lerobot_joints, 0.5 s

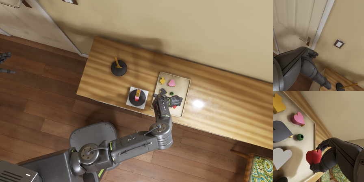R joints 59 92 -116 84 37 -53 99, 198 -705 68, -41 -16 -90, 31 -95 3, 45, tips 13 11 105, 20 68 105, 6 68 105, -8 34 49, -18 33 44. L joints 77 41 -54 106 72 -64 96, 564 38 490, 2 -85 -53, -97 -15 20, 81, tips 13 10 103, 18 -89 104, 3 -89 105, -11 -90 102, -24 -88 86. Torso joints 811. Base. Camera 192 -432 1357, 12 -4 -99, -27 -96 1
{"right_j1.pos": 58.6, "right_j2.pos": 91.9, "right_j3.pos": -116.5, "right_j4.pos": 83.9, "right_j5.pos": 37.0, "right_j6.pos": -52.6, "right_j7.pos": 99.2, "right_grip.pos": 56, "right_thumb_x.pos": 12.6, "right_thumb_y.pos": 10.7, "right_thumb_z.pos": 104.6, "right_index_x.pos": 20.3, "right_index_y.pos": 68.4, "right_index_z.pos": 105.2, "right_middle_x.pos": 5.5, "right_middle_y.pos": 68.3, "right_middle_z.pos": 104.9, "right_ring_x.pos": -8.1, "right_ring_y.pos": 33.6, "right_ring_z.pos": 48.9, "right_little_x.pos": -17.8, "right_little_y.pos": 33.2, "right_little_z.pos": 44.2, "left_j1.pos": 77.4, "left_j2.pos": 40.8, "left_j3.pos": -54.1, "left_j4.pos": 106.4, "left_j5.pos": 71.9, "left_j6.pos": -64.1, "left_j7.pos": 96.1, "left_grip.pos": 100, "left_thumb_x.pos": 12.6, "left_thumb_y.pos": 10.3, "left_thumb_z.pos": 103.3, "left_index_x.pos": 17.8, "left_index_y.pos": -89.0, "left_index_z.pos": 104.3, "left_middle_x.pos": 3.4, "left_middle_y.pos": -89.5, "left_middle_z.pos": 105.3, "left_ring_x.pos": -10.6, "left_ring_y.pos": -90.1, "left_ring_z.pos": 102.1, "left_little_x.pos": -23.6, "left_little_y.pos": -87.9, "left_little_z.pos": 85.7, "t1.pos": 811.4, "forward.pos": 0.0, "left.pos": 0.0, "turn_left.pos": 0.0}

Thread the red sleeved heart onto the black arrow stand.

{"right_j1.pos": 70.3, "right_j2.pos": 107.5, "right_j3.pos": -103.2, "right_j4.pos": 98.6, "right_j5.pos": 36.0, "right_j6.pos": -59.0, "right_j7.pos": 91.0, "right_grip.pos": 38, "right_thumb_x.pos": 13.7, "right_thumb_y.pos": 33.1, "right_thumb_z.pos": 100.4, "right_index_x.pos": 18.9, "right_index_y.pos": 55.5, "right_index_z.pos": 103.5, "right_middle_x.pos": 5.4, "right_middle_y.pos": 56.4, "right_middle_z.pos": 102.1, "right_ring_x.pos": -8.1, "right_ring_y.pos": 34.3, "right_ring_z.pos": 47.6, "right_little_x.pos": -17.7, "right_little_y.pos": 34.0, "right_little_z.pos": 43.7, "left_j1.pos": 77.5, "left_j2.pos": 40.6, "left_j3.pos": -54.1, "left_j4.pos": 106.1, "left_j5.pos": 71.9, "left_j6.pos": -64.2, "left_j7.pos": 96.0, "left_grip.pos": 100, "left_thumb_x.pos": 12.6, "left_thumb_y.pos": 10.3, "left_thumb_z.pos": 103.3, "left_index_x.pos": 17.8, "left_index_y.pos": -89.0, "left_index_z.pos": 104.3, "left_middle_x.pos": 3.4, "left_middle_y.pos": -89.5, "left_middle_z.pos": 105.3, "left_ring_x.pos": -10.6, "left_ring_y.pos": -90.1, "left_ring_z.pos": 102.1, "left_little_x.pos": -23.6, "left_little_y.pos": -87.9, "left_little_z.pos": 85.8, "t1.pos": 810.4, "forward.pos": 0.0, "left.pos": 0.0, "turn_left.pos": 0.0}
